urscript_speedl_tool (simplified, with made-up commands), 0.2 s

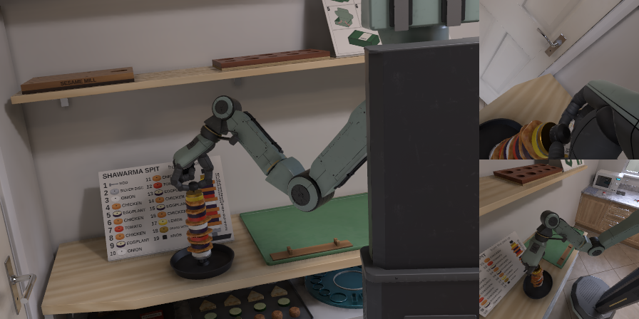R -184 489 1429, -5 99 16, -96 0 -29, 11, tips 22 34 129, 24 76 130, 8 52 83, -13 49 74. Base. Camera 1617, -3 28 96, 100 9 0

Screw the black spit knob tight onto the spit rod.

speedl(in_tool([0.000, -0.011, 0.001, 0.29, 0.02, 1.62]), a=5)
rq_move(255)
set_thumb([0.000, 0.000, 0.000])
set_index([0.000, 0.000, 0.000])
set_middle([0.000, 0.000, -0.012])
set_ring([0.000, 0.003, -0.014])
set_base([0.000, 0.000, 0.00])
